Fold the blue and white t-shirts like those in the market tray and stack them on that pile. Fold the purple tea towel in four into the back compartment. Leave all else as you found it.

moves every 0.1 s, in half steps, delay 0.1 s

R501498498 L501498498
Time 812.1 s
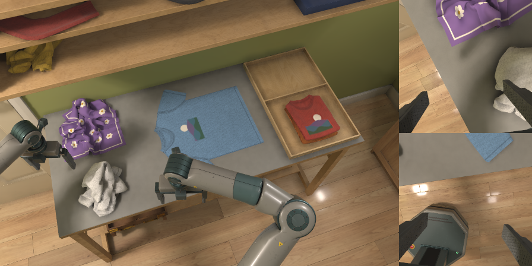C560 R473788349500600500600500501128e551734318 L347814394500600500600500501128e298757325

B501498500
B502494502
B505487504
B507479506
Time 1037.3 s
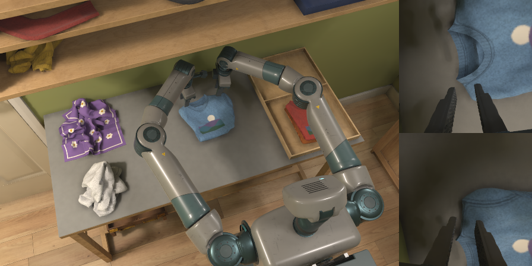C560 R510832495489599511507512401033e588761439 L472832481496599514541514410032e446760391

R503514499490500497500 L491514486492480498500
R503520499487500495500 L489520486490472497500
R504526500485500494500 L489528483488468496500
R503532499485500494500 L491532486488468496500e520522517
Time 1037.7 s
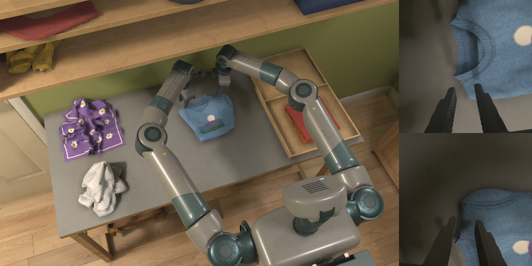C560 R511835496491600504507505400033e582766437 L470835479496600508553509416032e447761392

R504536497488498496500 L496536491490474497500e522524518
R503538495492498498500 L499536493493482496500e519524516
R505534496 L500532496496490498500
R505526496498500499500 L502526496
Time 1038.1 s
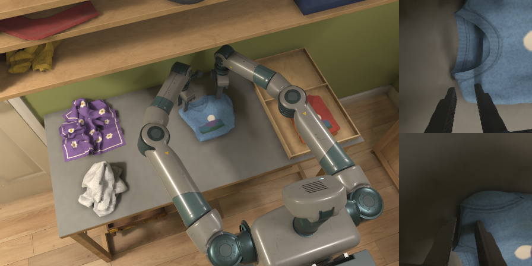C560 R511841496493600498508499400033e575771435 L469841478498600503563504423032e449764394

R502516496 L503516499
hold
hold
hold
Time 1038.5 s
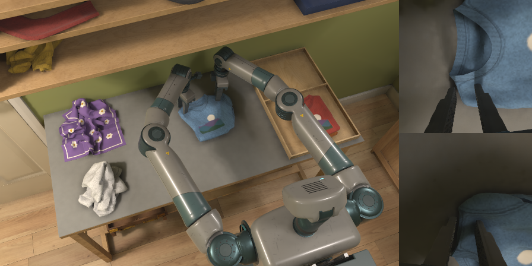C560 R510843496493600498508498400033e574773434 L469844478498600503564504423032e449766394

hold
R505498496
hold
R505500496
L502500496
R505502496
R505504496 L501502498
L501502498
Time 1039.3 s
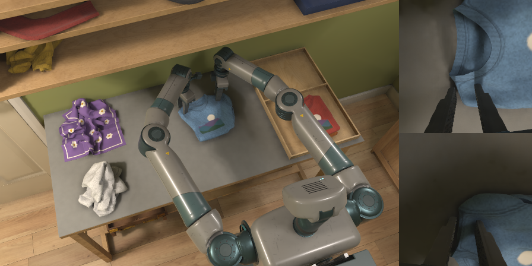C560 R510844496493600498508499400033e574773434 L469844478498600503564504423032e449766394

R505504496500500500493 L501504498500500500494
hold
L501500498
hold
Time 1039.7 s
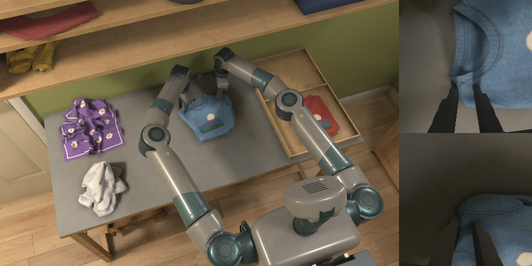C560 R511844496493600498508498400026e573774434 L469844478498600503564503423026e449766394

L501500498
R503502495
R503502495502500501500
hold
L501502498
hold
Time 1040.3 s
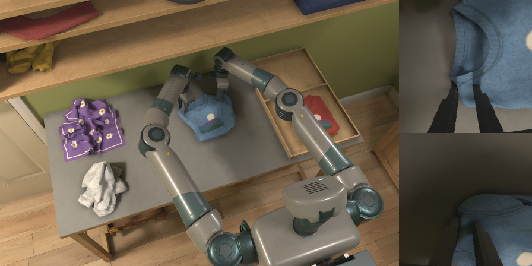C560 R511844496493600498508499400025e574774435 L469844478498600503564503423026e449766394

L501500498
hold
R504502497
L501502498
hold
L501500498
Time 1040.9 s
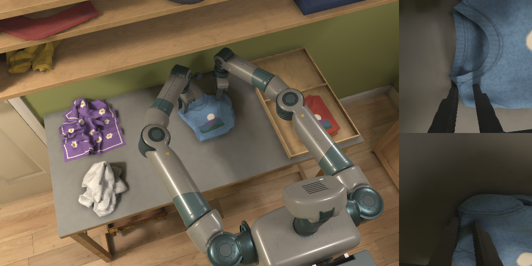C560 R511845496493600498508499400026e574774435 L469844478498600503564503423026e449766394

hold
hold
hold
L501502498
hold
L501500498
hold
hold
hold
L501502498
hold
L501500498
hold
hold
hold
L501502498
hold
L501500498
hold
hold
L500502500
hold
L501500498
L501500498
hold
hold
L501502498
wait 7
R502502496500500500494 L501500498501500503493
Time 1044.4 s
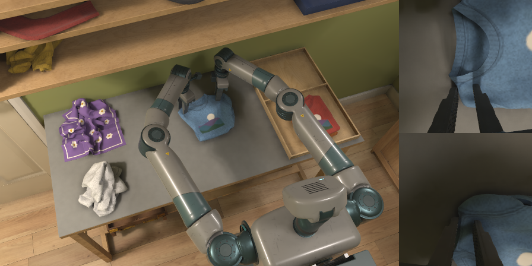C560 R511845496493600498508499400026e574774435 L469844478498600503564503423026e449767394

hold
hold
L500502500
hold
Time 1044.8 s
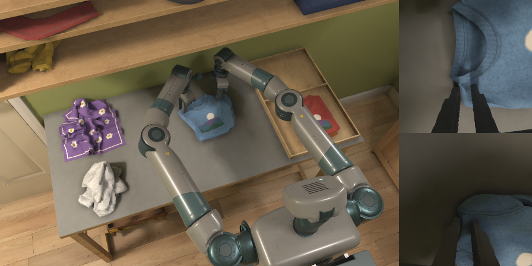C560 R511845496493600498508498400020e573774434 L469844478497600503564504423019e449766394

hold
L501500498
R504502497
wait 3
L500502500
hold
hold
R502504496 L501500498
hold
R502502496
L500502500
R505502496502500501494 L500502500500500500494
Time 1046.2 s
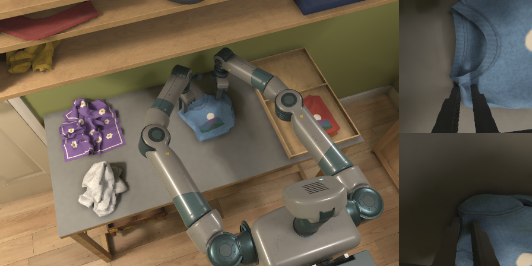C560 R511845496493600498508498400020e573774434 L469844478497600503564504423019e449766394

hold
R504502497502500501497
hold
hold
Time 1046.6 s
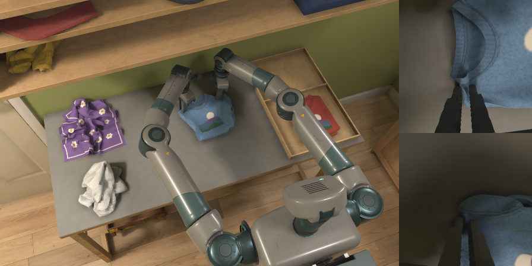C560 R511845496493600498508499400011e575774435 L469844478498600503564504423013e449767394

hold
R502502496500500500495 L501500498500500500493
R502502496500500500495 L501502498500500500493
R503502495500500500495 L501502498500500500495
hold
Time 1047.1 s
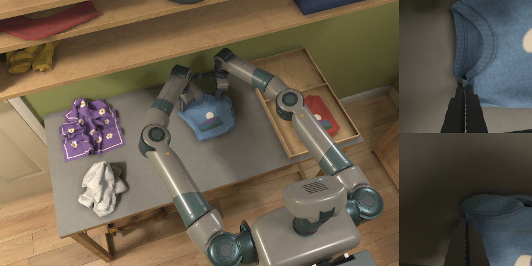C560 R510845496493600498508499400003e574774435 L469845478498600503564503423003e449767394

hold
hold
hold
hold
hold
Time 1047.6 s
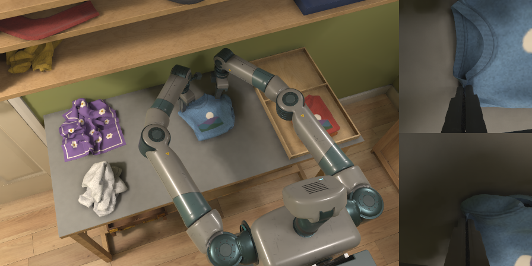C560 R510845496493600498508499400002e574774435 L469845478498600503564503423003e449767394

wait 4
L501500498
R505492496502500501500 L502492496502502501500
R505478491504498500500 L503478495504504502500
R506458488508498502500 L506458492505506503500
R509438482510496503500 L508440488507508504500
R511426479512496504500 L511430483510510503500
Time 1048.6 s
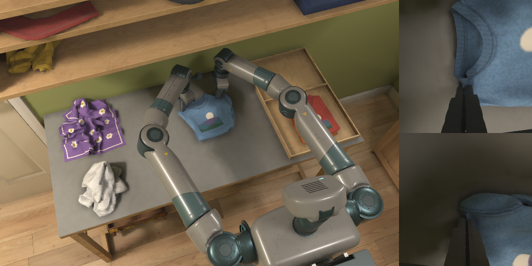C560 R511842495493600501509502400002e581769437 L469841478497600505562505422003e447764392

R513426475512496504500 L511430479510512503500
R510430472512496504500 L512432477510512503500e479458476
R512434468512496504500 L512434472510512503500
R514436464512496504500 L514436469509512505500
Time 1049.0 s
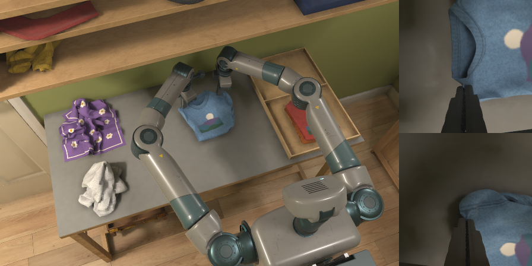C560 R512830491491599508511509401002e591759439 L471830475496599511557511418002e442756387

R515438458510498503500 L517438464509512505500
R516440452510498503500 L518440457509512505500
R517442450510498503500 L519444456509510505500
R517452455508498502500 L514454460507508504500
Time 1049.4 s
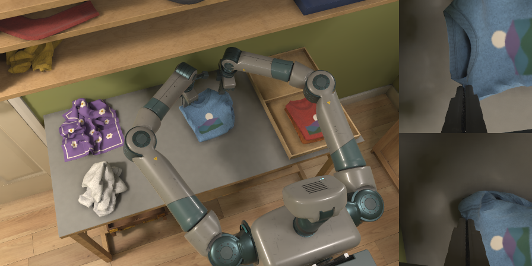C560 R514821485489598514512516402002e600750439 L473821469494598516551517416002e437750381

R513464462505498503500 L512464468505506503500
R509480478 L508478480504504502500
hold
L503496495500502500500
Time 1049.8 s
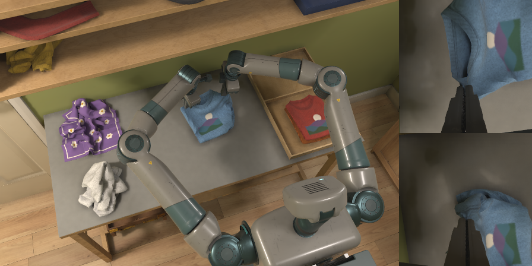C560 R516815479488598518513519403002e604746439 L475815464493598520548521415002e435747378

R502498496
hold
hold
hold
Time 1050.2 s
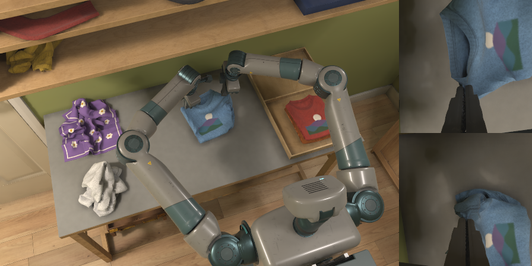C560 R516815479488598517513519403002e605746439 L475815464494598520547521414002e435747378

R503498499
R505494496 L503496495e504494502
R508488484502498501500 L506490485502502501500
R512478468503496499500 L510480472501504503500
R519468447504494500500 L516472452501508503500
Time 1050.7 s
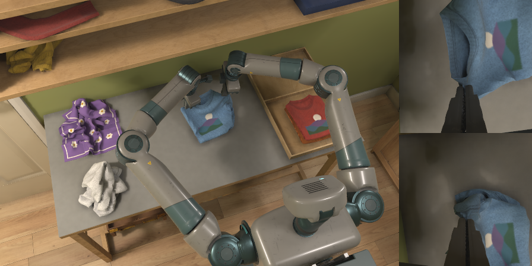C560 R516815478487598518513519403002e606745439 L475815463494598520547521414002e434746377

R523464431503492499500 L522466437501510503500
R527464422503492499500 L524468427501510503500
R529466418503492499500e536462487 L525470425501510503500
R530472416503492499500 L525474425501510503500e480480465
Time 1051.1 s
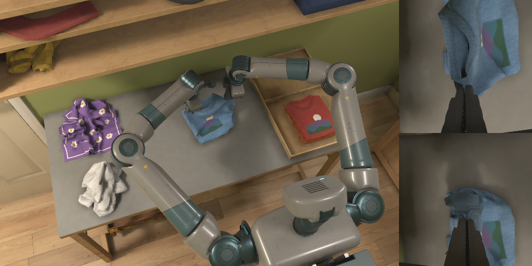C560 R519809468487597520517522404002e613739437 L478810454493597522542523412002e430742371

R530478416503492499500 L525480425501512503500e482482466
R530484416503492499500 L526484423501512503500e482482466
R530490416501492498500 L526492423499512502500
R530496416497492496500 L526496423496510500500
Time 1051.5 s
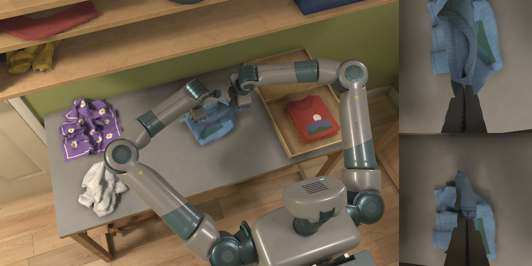C560 R523806456486597521521524405002e617734435 L481807443493597523537524410002e427740366

R530502416493492496500 L527504422489510499500
R531510415489490494500 L527510422488510498500
R531514415488490494500 L528516420486512497500
R530522412488490494500 L528520420486512497500e490502488
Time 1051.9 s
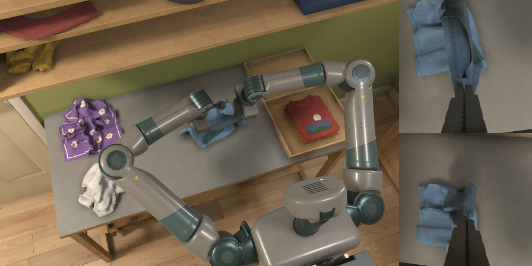C560 R528807441487598518526520406002e621732434 L486808429494598520531520407002e424739361

R529526414488490494500 L526524419486512497500
R529530414487490495500 L527528422485510499500
R529532418487490495500e504510505 L526532423485510499500
R529534423487492495500 L526534428486512497500
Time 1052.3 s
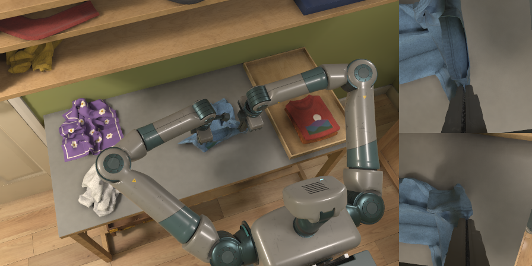C560 R532811427490599511532513406002e623733435 L490812416496599512526513404002e423740360

R527540426487492495500 L524538431486512497500
R525546430489492494500 L523546433488512496500
R523554433491492495500 L522554437490512497500
R522560437493492496500 L522560440492512498500e494528508
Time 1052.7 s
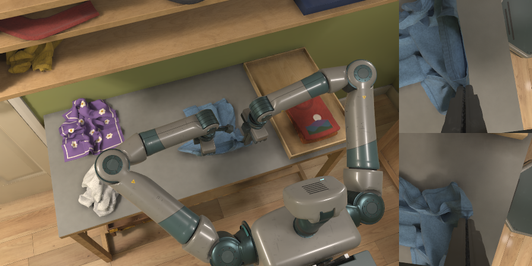C560 R536818416492600504536507407002e622736436 L493819406498600506519506402002e421743360

R521566439494492499500 L521566443492512498500e496530512
R521570443494492499500 L521568446492510498500
R520574449494490499500 L519570451494510499500
R518576453e480544517 L517572455496510500500
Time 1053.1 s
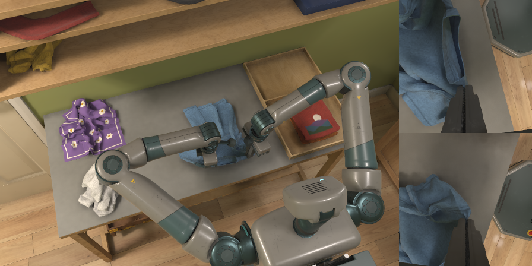C560 R539829406493600500540503409002e619741438 L496830397499600501513502401002e421748362

R514572460498492499500e477542515 L513568462498508499500
R512562468500494500500e480536512 L509556469500506500500
R509544478e486528509 L508540477
L505522487500502500500
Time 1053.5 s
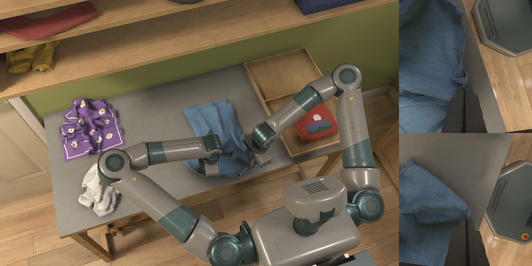C560 R541840400493600499544502410002e616747440 L498840391500600500509500400002e420754364

R503510495500498500500
R502502496
hold
hold
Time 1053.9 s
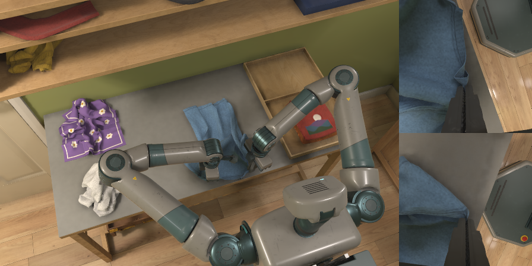C560 R542843399494600499545502411002e615748440 L498842390500600500508500400002e420755365

R503498499
hold
hold
L500498500
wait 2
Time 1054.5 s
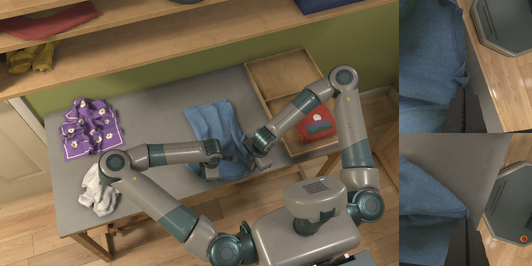C560 R542842399494600499545502411002e615748440 L498842390500600500508500400002e420755364

hold
R501498498500500500511 L501500498500500500511
hold
hold
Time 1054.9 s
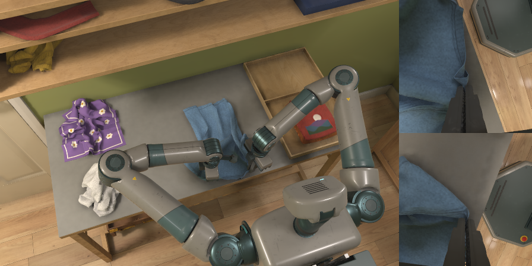C560 R542842399494600499545502411013e615748440 L498843390500600500508500400014e420755364

hold
L503498499
hold
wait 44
R503498499500500500517 L501498498500500500516
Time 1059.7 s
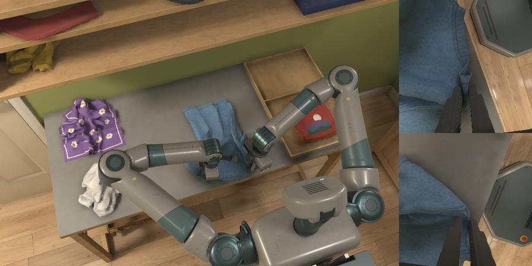C560 R542842399494600499545502411013e615748440 L498843390500600500508500400013e420755364

R503490499500498500500 L501488498500498500500
R503476499499494502500 L501476498500492500500
R506446501499488502500 L503446499500484500500
R510418503501482503500 L503418499500474500500
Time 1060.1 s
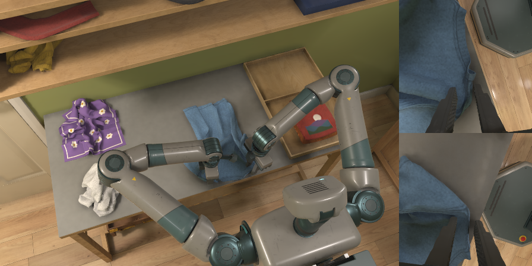C560 R542839399493600498548501412030e617746440 L498840390500600500512500401029e420753363

R512418511501474503500 L499416506501466498500
R511438522503468504500 L494438515499460497500
R507464539503464504500e539498498 L486464531498456495500e495484479
R501480559503464504500 L480478548498452495500
